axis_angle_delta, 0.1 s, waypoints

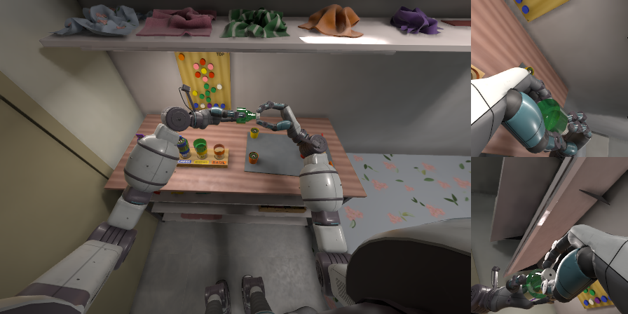R 615 -188 339, 17 99 0, 78 -13 61, 21, tips 20 38 153, 33 78 154, 9 79 154. L 633 -109 338, -18 -98 0, -74 14 66, 57, tips 22 -19 153, 34 -96 155, 9 -96 154. Base. Head -8 53. Camera 122 -11 746, 60 -9 -80, -15 -99 0

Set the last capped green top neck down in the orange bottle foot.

right position: 0.0 0.0 0.0; rotation: 0.17 0.98 -0.01 26.1; gripper: 0.6; thumb: 0.4 2.0 -0.6; index: -0.1 -0.9 -0.3; middle: 0.0 -1.0 -0.4
left position: 0.0 0.1 0.0; rotation: -0.18 -0.98 0.01 46.8; gripper: 4.2; thumb: 0.1 -2.0 -0.3; index: -0.1 1.0 -0.1; middle: 0.0 0.9 -0.2
base: 0.0 0.0 0.0
head: 0.9 0.1
